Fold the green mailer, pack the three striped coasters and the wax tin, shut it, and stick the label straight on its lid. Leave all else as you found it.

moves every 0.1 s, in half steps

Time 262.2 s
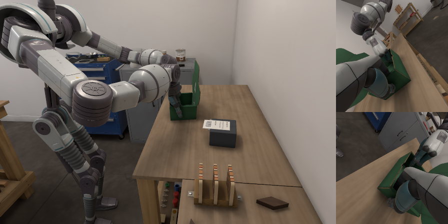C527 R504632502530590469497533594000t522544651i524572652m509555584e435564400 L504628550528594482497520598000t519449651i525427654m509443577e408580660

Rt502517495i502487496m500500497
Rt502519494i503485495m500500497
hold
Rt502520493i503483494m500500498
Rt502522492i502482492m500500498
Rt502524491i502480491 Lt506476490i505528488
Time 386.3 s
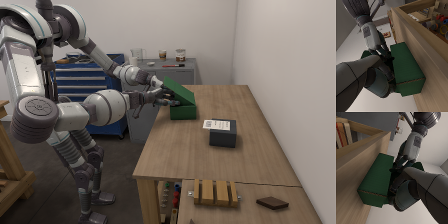C527 R501615507595528488517484597000t522549651i530569653m506571653e390572392 L503614546596527502493518598000t521451652i530432654m506430654e380607661

Lt500501500i500499500m500499500
hold
Lt501500500i500499500m500499500
Rt502506499 Lt501500500i500498500m500498500
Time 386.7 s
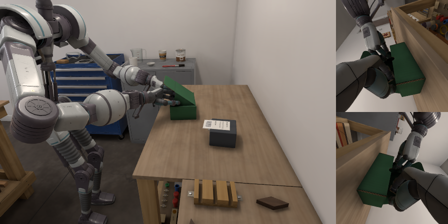C527 R501615507595528488517484597000t522549651i530569653m506571653e390572392 L503615546596528502493518598003t520453653i530431654m506429654e380607661

Lt501503500i500496500m500496500
Lt501503499i500497500m500497500
Ri499496499
Rm500499500
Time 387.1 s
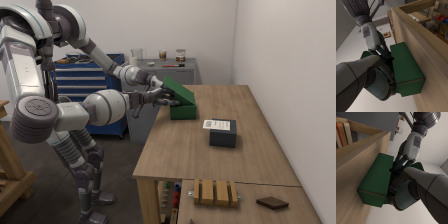C527 R501615507595528488517484597000t522550652i530569653m506571653e390572392 L503615546596528502493518598010t520457652i530427654m506426654e380607661

L494498499t501501499i500499500m500499500
L466490499t502503500i500497500m500497500
L440484502498500501500t502505501i500496501
L435480518497498505500t501507501i500494501m500495501
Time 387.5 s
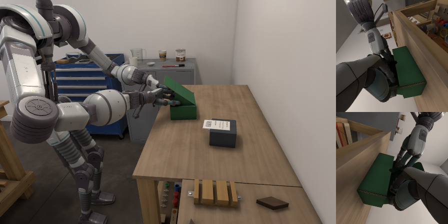C527 R501615507595528488517484597000t522549652i529569653m506570653e390572392 L497613546596528501493518598016t522461652i530425654m506424654e377607662

Rt502507498 L450478537493496513500t501506501
L475480561491494520500t500506500i500494500m500494500
Rm500499500 L493484572487494526500t499501500i500498500m500498500
Ri500496499 L508486568484492531500t499502500i500495500m500495500
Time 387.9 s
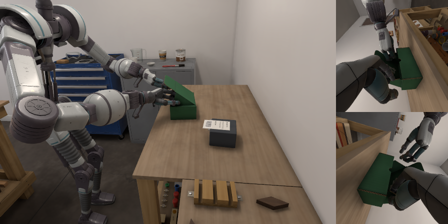C527 R501615507595528488517484597000t521550652i529569653m506571653e390572392 L489609558590543502486524596028t522467653i530419655m506419654e372598674

L515486552482492532500i500498500m500498500
Rm500498500 L521484532481490533500t500504500i500494500m500494500
Ri500495499 L523484520482490535500t500501500i500499500m500499500
L526484513482490535500t500504500i500496500m500496500
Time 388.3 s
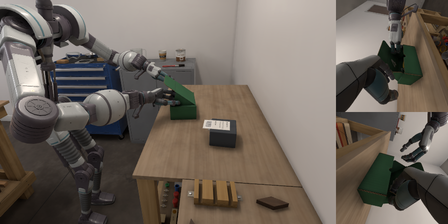C527 R501615507595528488517484597000t521549652i529568654m506570654e390572392 L493607565577564501473532591034t521469653i530415655m506414654e378588681

Rt502508498 L527486512482492535500t500502500i500499500m500499500
Rm500498499 L525486509482492535500t500505500i500495500m500495500
L526484510482492535500t500502500i500498500m500499500
Rt502509497i500495498 L527486509482492535500t500504500i500496500m500496500
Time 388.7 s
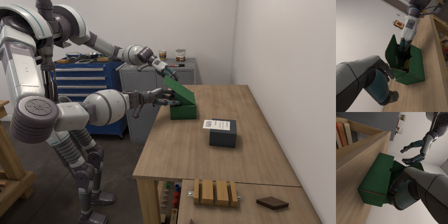C527 R501615507595528488517484597000t521549652i529568654m506570654e390572392 L497605566559581495459535584042t521473653i530411655m506411654e387581682

L527486509482492535500t500502500i500499500m500499500
L526486507482490535500t500505500i500495500m500495500
L527486509483490534500t500502500i500499500m500499500
L527488509483492534500t500504500i500496500m500496500
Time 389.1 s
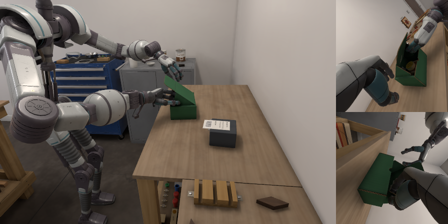C527 R501615507595528488517484597000t521549652i529568654m506570654e390572392 L502602567538592488445533577049t521477653i530407655m506408654e394576681

L529488510481492533500t500501500i500499500m500499500
L529488510481490533500t500504500i500496500m500496500
L527488509482490535500t500501500i500499500m500499500
L526490510482492535500t500504500i500496500m500496500
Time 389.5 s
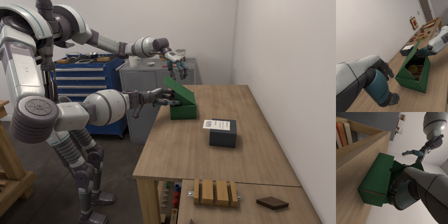C527 R501615507595528488517484597000t521549652i529568654m506570654e390572392 L507600569515596477433527569054t521479653i530405655m506405654e401574679

L526490510483492534500t500502500i500499500m500499500
L526492510483492534500t500505500i500496500m500496500
L526492507482490532500t500501500i500499500m500499500
L525498503482486532500t500504500i500496500m500496500
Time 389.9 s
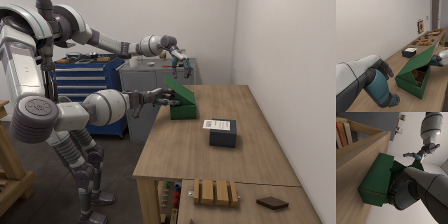C527 R501615507595528488517484597000t521549652i529568654m506570654e390572392 L511598570494593465423518561060t521483653i530402655m506402654e406574675

L524500499482482529500t500501500i500499500m500499500
L523504490482480529500t500504500i500496500m500496500
L521506488484478528500t501501500i500499500m500499500
L520508487484476528500t501504500i500496500m500496500e513506487
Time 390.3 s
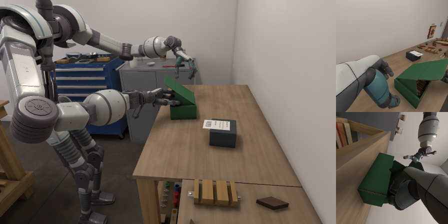C527 R501615507595528488517484597000t521549652i529568654m506570653e390572392 L515599568480585452412507548066t521485653i530399655m506399654e410576670

L518508488486476527500t500501500i500499500m500499500
L518508488486476527500t500504500i500496500m500496500
L519504485484476525500t500501500i500499500m500499500
L519508485483476527500t500504500i500496500m500496500
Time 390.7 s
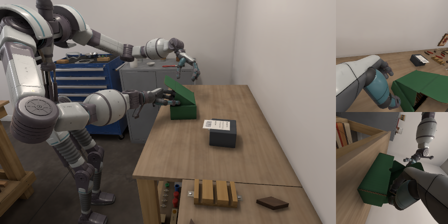C527 R501615507595528488517484597000t521549652i529568654m506570653e390572392 L518599564474575439405493532072t521488653i530396655m506396654e413577667

L517508486483476527500t500501500i499499500m500499500
L518508488483476527500t500504500i499496500m500496500
L517508486484478528500t500501500i500499500m500499500
L517510486484478528500t500504500i500496500m500496500
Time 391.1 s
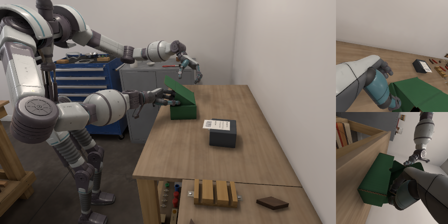C527 R501615507595528488517484597000t521549652i529568654m506570654e390572392 L522601561471561426405476518077t521491653i530393655m505393654e414580664

L517508486486476527500t500502500i500499500m500499500
L516508485484476525500t500504500i500496500m500496500
L516508485483476527500t500502500i500499500m500499500
L514510486484478528500t500504500i500497500m500496500
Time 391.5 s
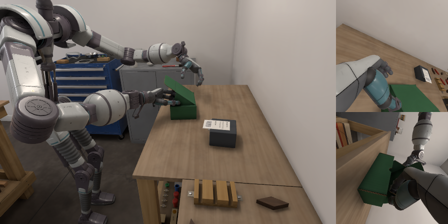C527 R501615507595528488517484597000t521549652i529568654m506570654e390572392 L525601557474546415409459506084t521494653i530390655m505390654e415583661

Rt503509497 L513512484484478528500t500502500i500499500m500499500
L513514482484476528500t500503500i500497500m500497500
L510518477484476528500
L505524468484476525500t500502500i500497500m500498500
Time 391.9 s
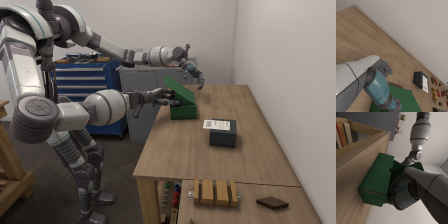C527 R501615507595528488517484597000t521549652i529568654m506570654e390572392 L528604553481531407419441497089t521497653i530387655m505387654e415586657

L499534457484478525500e495520481
L492544448484478525500i500499500
L487546449487480523500
L476546457491488515500
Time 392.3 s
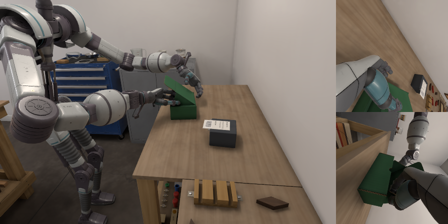C527 R501615507595528488517484597000t521549652i529568654m506570654e390572392 L526612542491519402431428493091t521498653i530386655m505387654e414591653

L476532473
L484518490
hold
L497502500501500502500
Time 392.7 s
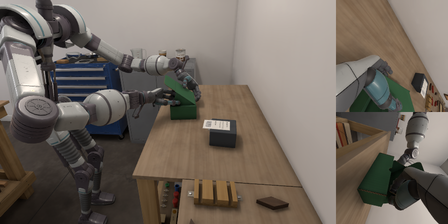C527 R501615507595528488517484597000t521549652i529568654m506570654e390572392 L524615540491518402432427493091t521498653i530386655m506386654e411594652

hold
hold
Rt502507498i500496499m500499500
Rt501502500i500499500
Rt500499500i500501500m500501500
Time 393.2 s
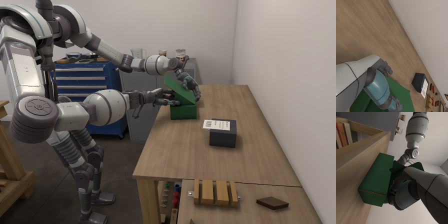C527 R501615507595528488517484597000t521549652i529568654m506571654e390572392 L523615540491518402432427492091t521498653i530386655m506386654e411594652

hold
Rt500499500i500501500m500501500
Ri500502500m500502500
Rt501497500i500504500m500504500 L500500500
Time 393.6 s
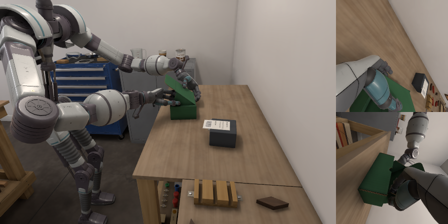C527 R501615507595528488517484597003t521547653i529569654m506572654e390572392 L524615540491518402432427492091t521498653i530386655m506386654e411594652

Rm500503500
Rt501498499m500501500
hold
R493498501t501500499i500501500m500501500
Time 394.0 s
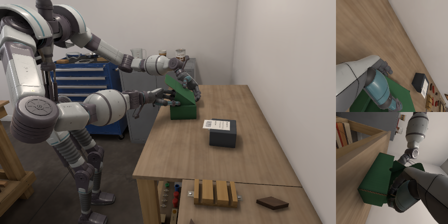C527 R501615507595528488517484597010t521543652i529573654m506574654e390572392 L524615540491518402432427492091t521498653i530386655m506386654e411594652

R467492506t501497500i500503501
R441484503t501495500i500504500m500503500
R434478484t501492501i500506501m500504501 Lt499500500m499500501
R444478455t501495501
